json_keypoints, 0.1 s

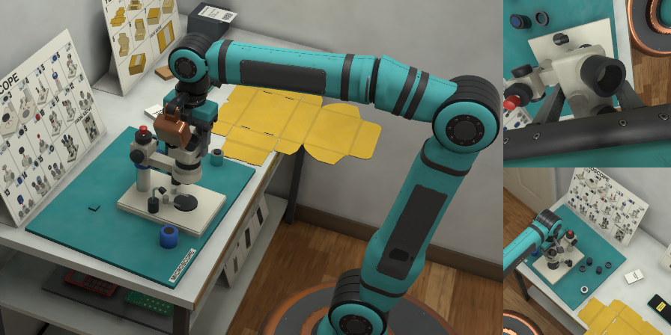R 519 -51 204, 0 0 -100, -97 23 0, 67. Camera 249 1182 1158, 8 -78 -62, -98 -18 10
{"arm": {"points": [519.5, -50.7, 324.4, 561.4, -60.6, 204.3, 477.0, -41.0, 204.5]}}

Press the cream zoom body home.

{"arm": {"points": [519.3, -51.0, 316.3, 561.3, -61.0, 196.2, 476.8, -41.3, 196.4]}}
